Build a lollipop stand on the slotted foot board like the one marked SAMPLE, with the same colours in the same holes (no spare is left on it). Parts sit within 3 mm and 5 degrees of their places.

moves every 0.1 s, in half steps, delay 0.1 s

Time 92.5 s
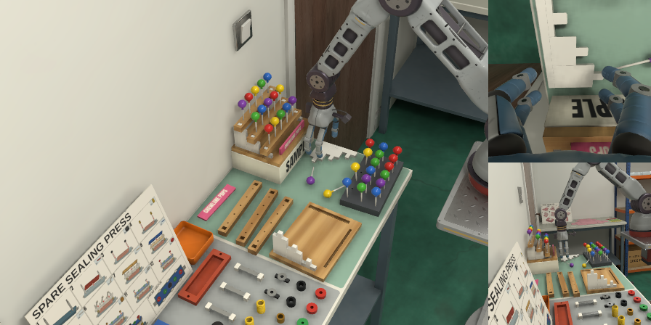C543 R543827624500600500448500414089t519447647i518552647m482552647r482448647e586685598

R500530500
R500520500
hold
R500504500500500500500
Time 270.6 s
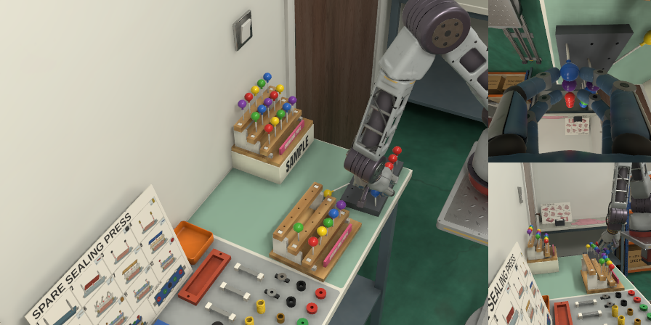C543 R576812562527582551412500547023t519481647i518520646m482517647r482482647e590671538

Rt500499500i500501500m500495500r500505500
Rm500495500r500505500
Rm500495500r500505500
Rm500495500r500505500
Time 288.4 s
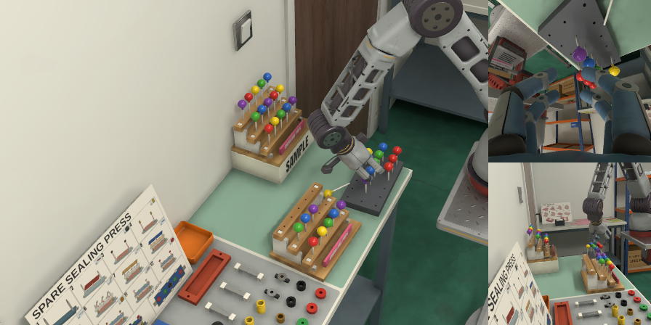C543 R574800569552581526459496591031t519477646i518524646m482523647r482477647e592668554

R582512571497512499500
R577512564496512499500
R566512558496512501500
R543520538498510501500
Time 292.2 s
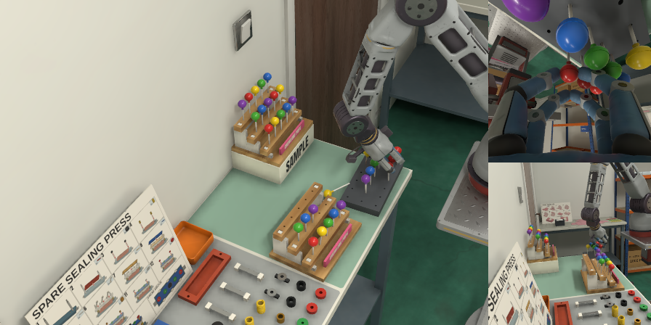C543 R591812584555582518469499595020t519482646i518518646m482506646r482495646e589672567

R500476500
R497448497501500502500
R490420489503500508500
R476410479505500513500
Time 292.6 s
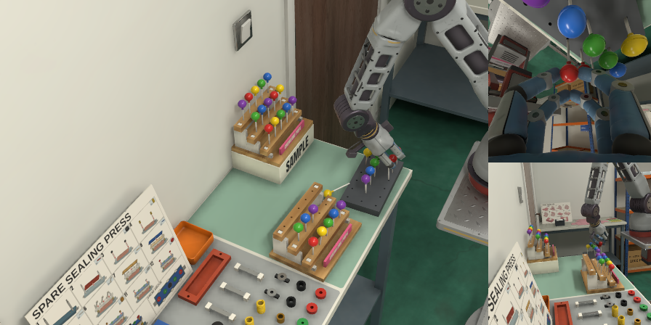C543 R589801583552583519469497595020t519482646i518518646m482506646r482495646e597666565

R459412466505496513500
R442428454503492509500
R426458445501490504500
R417484438500490500500
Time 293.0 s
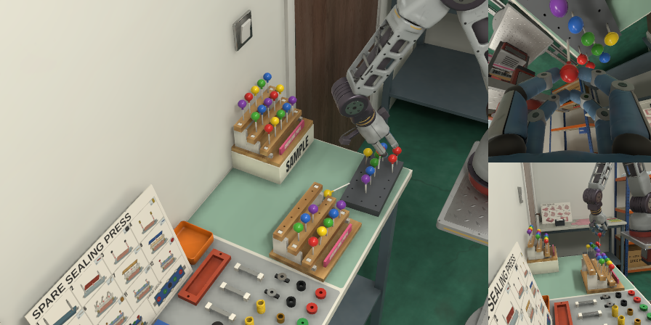C543 R579789575545586523465493594020t519482646i518518646m482506646r482495646e607659558

R411502433499490496500
R413502431499490496500
R411502433497492497500
R411502433
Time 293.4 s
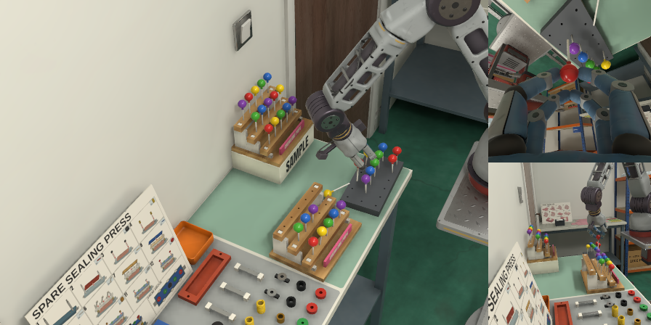C543 R559789560546585525459495591020t519482646i518518646m482506646r482495646e596665551

R411504433498496501500
R414502434498496501500
R420502439496498501500
R429504448
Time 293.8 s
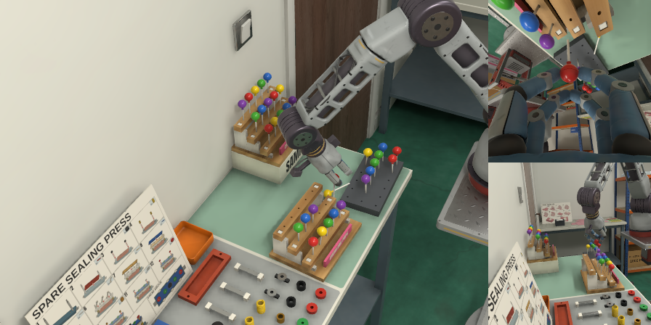C543 R544789549545585525457496590020t519482646i518518646m482506646r482495646e586674544

R453516463
R475526483499500503500
R492520496
R497508499
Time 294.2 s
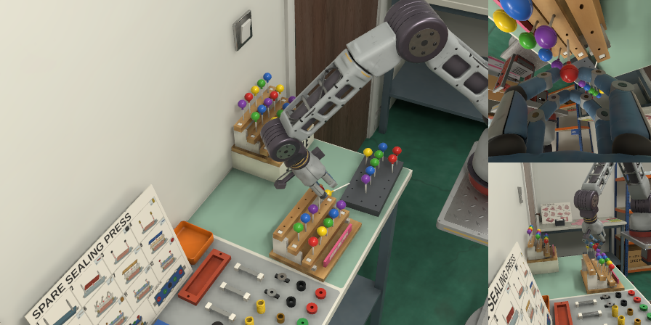C543 R538793544545586525457497590020t519482646i518518646m482506646r482495646e581678542

hold
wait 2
R505500502
R508500504
hold
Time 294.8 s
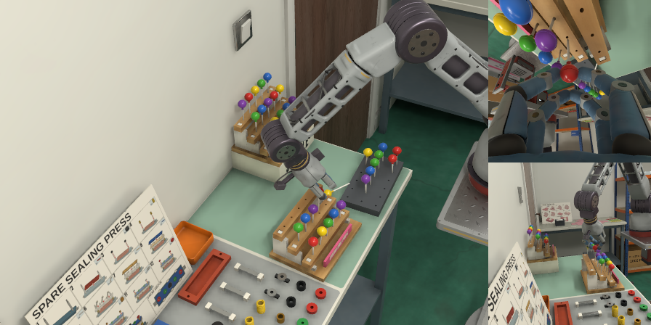C543 R538793544544586524457497590020t519482646i518518646m482506646r482495646e582678542

hold
hold
R495506498
R492510494
R494510496
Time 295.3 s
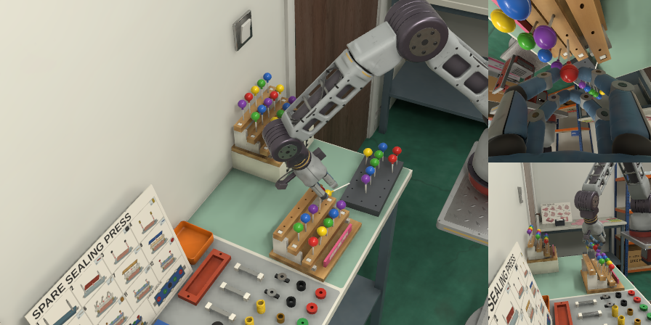C543 R538794544544586524457497590020t519482646i518518646m482506646r482495646e581679542

R500506500
hold
hold
hold
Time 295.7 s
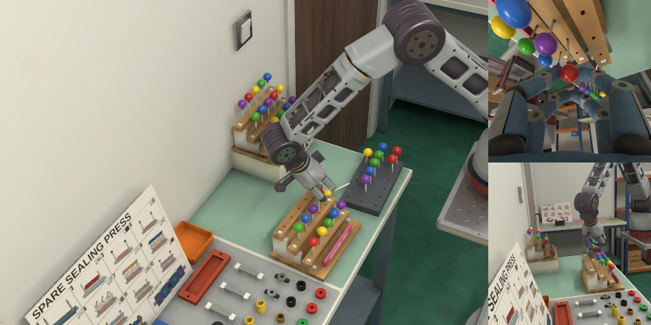C543 R538795544544586524457497590020t519482646i518518646m482506646r482495646e581679542

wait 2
R502502499
R503504501
R503506501
R503506501
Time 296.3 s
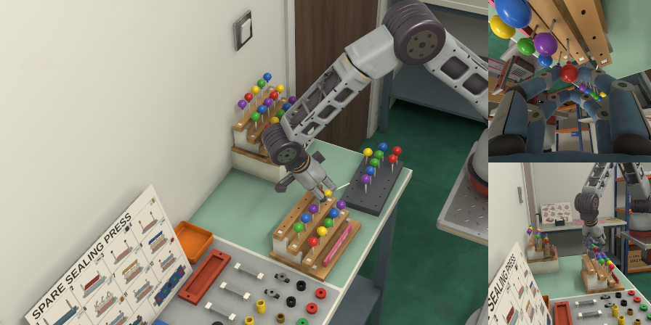C543 R538796544544586524457497590020t519482646i518518646m482506646r482495646e580679542

R502506499
R500506500
R500508500t500508498i500489497m500488495r500512495
R499508496504498499500t500503499i500496499m500496498r500504498
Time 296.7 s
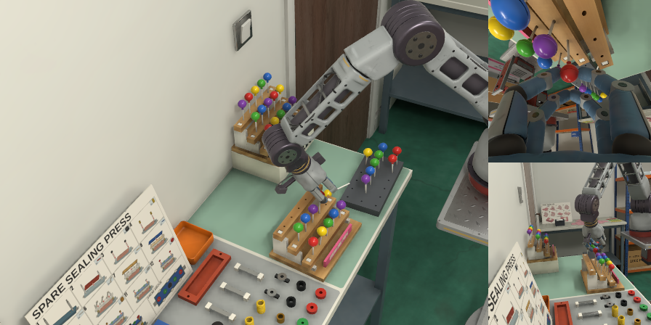C543 R538797544544586524457497590020t519482646i518518646m482506646r482495646e580680542

R497508492508498497500t500499500i500501500m500501500r500499500
R499508490510500499500
R499508492509500501500t500499500m500501500r500499500
R501504496507500502500i500501500
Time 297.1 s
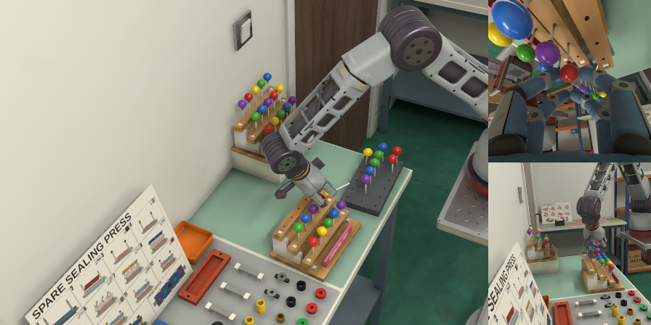C543 R538798542545584530457492590024t519480647i518520646m482508647r482493647e578682539

R501504497505500502500t500497500i500503500m500502500r500498500
R501502497t500493500i500507500m500508500r500492500
Rt500493500m500512500r500488500
Rt500496500i500504500m500514500r500486500
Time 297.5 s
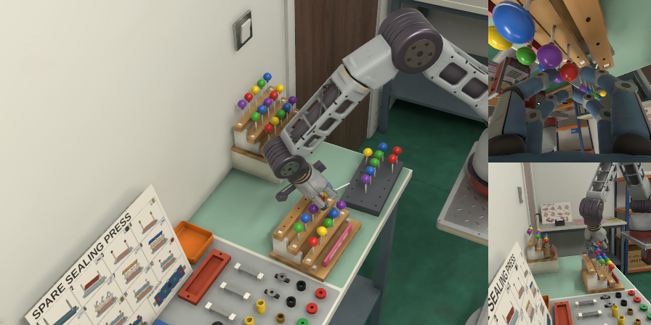C543 R538799542544584531457489589035t519474647i518525646m482514647r482487647e579682538

Rt499500500i500501500
Rt500502500i500499500
R504490505t500503500i500498500
R508470512i500497500
